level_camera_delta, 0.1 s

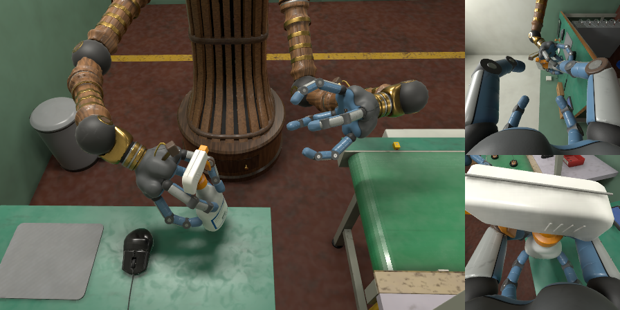R -71 671 406, 81 54 -24, -57 62 -53, 74, tips 0 -33 177, 33 1 177, 0 61 177, -58 -1 177. L 146 571 537, -95 -1 -32, -23 71 67, 100, tips 0 60 179, 60 0 179, 0 -60 179, -60 0 179. Camera 801, -2 78 62, 100 3 0

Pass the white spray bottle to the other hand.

R499495493501515501485t500502499i492499496m495482496r515508496 L500500500t500500500i500500500m500500500r500500500
